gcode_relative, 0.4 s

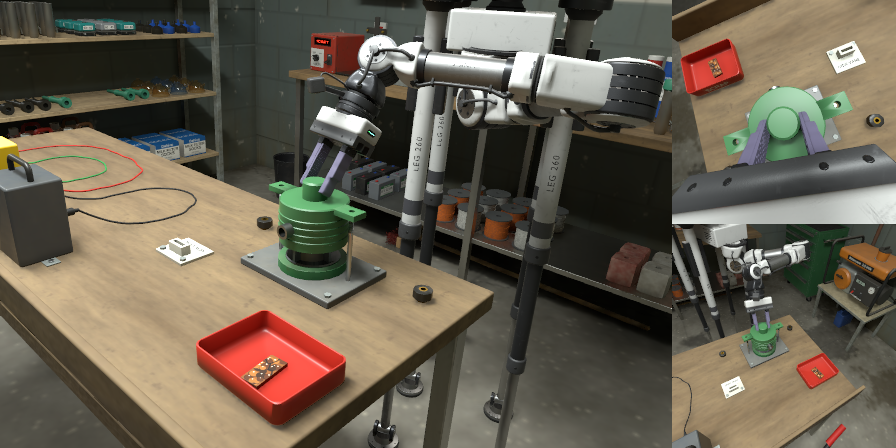R 633 -214 159, 47 -28 -84, -50 -86 1, 41. Base. Camera 1417 101 455, -86 -31 -40, -36 93 5

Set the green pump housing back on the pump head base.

G91 G1 X0.5 Y-0.2 Z-9.6 A0.0 B0.0 C0.0 S26.1
